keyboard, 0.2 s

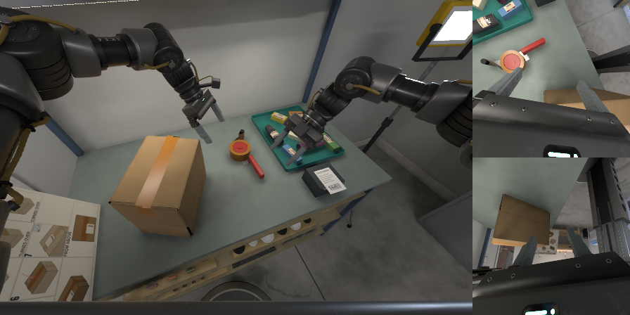R 142 428 380, -61 71 -35, 64 18 -75, 60. L -73 409 482, 45 88 -15, -31 0 -95, 109. Base. Head 0 49. Camera 1556, 0 76 65, 100 0 0

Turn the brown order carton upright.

R> d1 f16 L> d1 f17 w1
